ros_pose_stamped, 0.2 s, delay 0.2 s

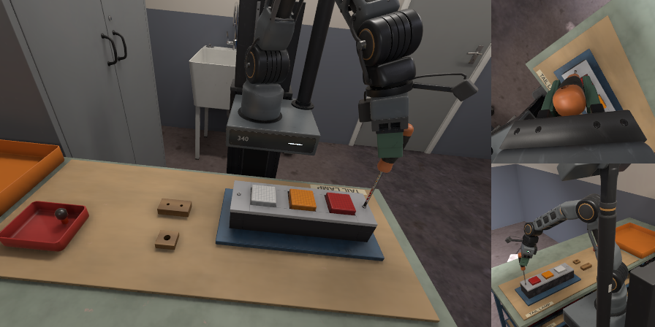R 463 237 239, 17 35 -92, 92 -38 3, 32. Base. Camera 880 -28 461, -81 0 -58, -7 99 8
pose: {position: {x: 0.4634, y: 0.2375, z: 0.2389}, orientation: {x: -0.813, y: -0.548, z: -0.172, w: 0.096}}
gripper: {position: 0.0325}
base: {forward: 0.0000, left: 0.0000, turn_left: 0.000}

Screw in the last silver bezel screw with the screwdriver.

pose: {position: {x: 0.4599, y: 0.2425, z: 0.2368}, orientation: {x: -0.948, y: -0.247, z: -0.197, w: 0.039}}
gripper: {position: 0.0000}
